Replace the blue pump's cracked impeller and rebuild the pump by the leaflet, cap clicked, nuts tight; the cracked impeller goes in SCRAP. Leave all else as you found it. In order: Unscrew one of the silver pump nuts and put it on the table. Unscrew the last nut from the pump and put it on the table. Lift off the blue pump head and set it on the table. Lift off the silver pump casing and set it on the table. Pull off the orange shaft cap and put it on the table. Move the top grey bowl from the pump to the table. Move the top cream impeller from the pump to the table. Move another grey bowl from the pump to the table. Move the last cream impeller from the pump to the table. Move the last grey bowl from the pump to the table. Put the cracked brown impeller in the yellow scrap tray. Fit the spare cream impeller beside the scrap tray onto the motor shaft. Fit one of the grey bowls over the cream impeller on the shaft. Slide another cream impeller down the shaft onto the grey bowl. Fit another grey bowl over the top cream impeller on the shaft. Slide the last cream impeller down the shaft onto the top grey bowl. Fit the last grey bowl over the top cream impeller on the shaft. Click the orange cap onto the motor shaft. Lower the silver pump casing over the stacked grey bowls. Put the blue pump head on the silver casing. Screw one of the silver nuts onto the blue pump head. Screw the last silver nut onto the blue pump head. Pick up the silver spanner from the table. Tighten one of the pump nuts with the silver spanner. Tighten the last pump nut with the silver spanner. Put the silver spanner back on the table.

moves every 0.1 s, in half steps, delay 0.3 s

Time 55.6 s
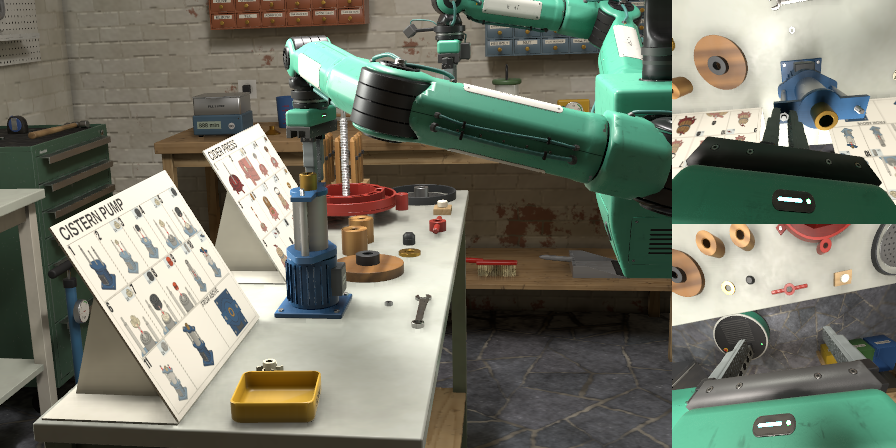C512 R562544781500600500518500598110e653507781 L487568665500600500458499409012e518524577

L503498498500402500500
L503498498500382500500
L503498498500382500500
L503498498500380500500e506482506
L503498498500382500500
L503498498500382500500
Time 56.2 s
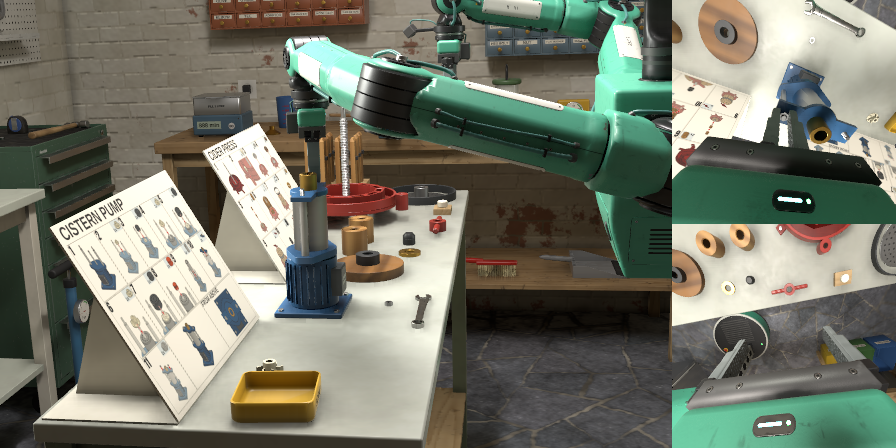C512 R562544781500600500518500598110e654507781 L487568665500600499523499403012e519522577

L503498498500380500500
L503498498500380500500
L503498498500380500500e509480506
L503498498500382500500
L503498498500380500500
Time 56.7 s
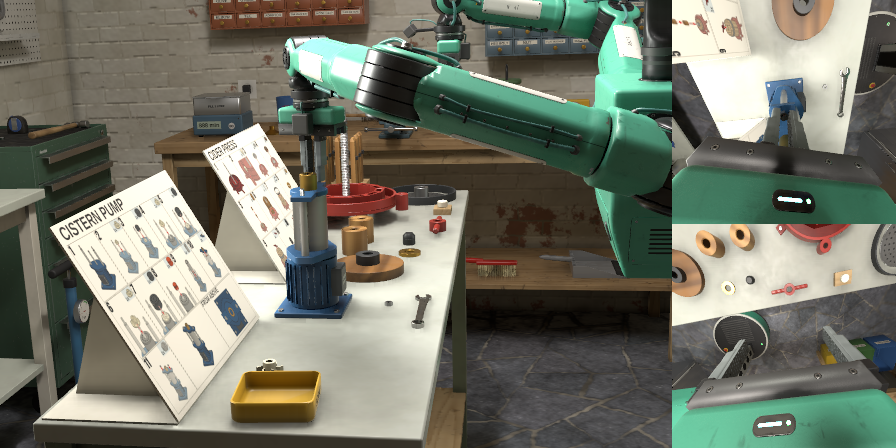C512 R562544781500600500518500598110e654507781 L487568665500600500597500476012e521517577

L503498498500380500500
L504498500500382500500
L506498499500382500500e512474511
L506498499500380500500
L506498499500380500500
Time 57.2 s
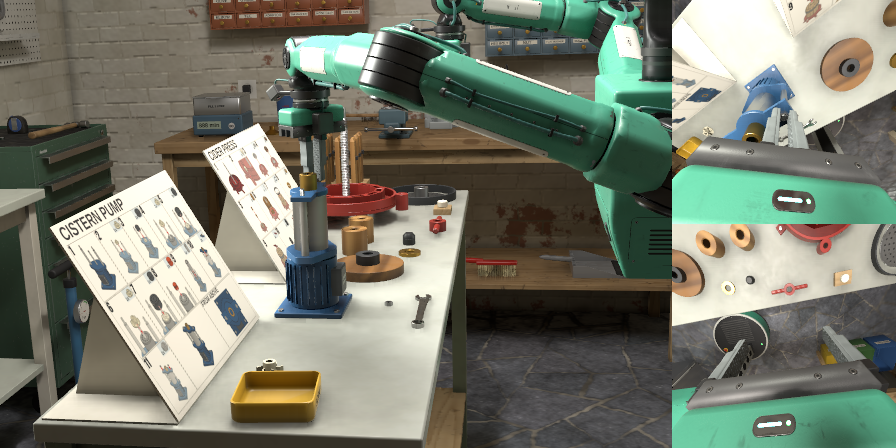C512 R562544781500600500518500598110e653507781 L487567665500600500567500575012e523511578

L506498499499380498500
L506498499499380498500
L507498500500380500500
L506498501500380500500e518474517
L506498501502380499500
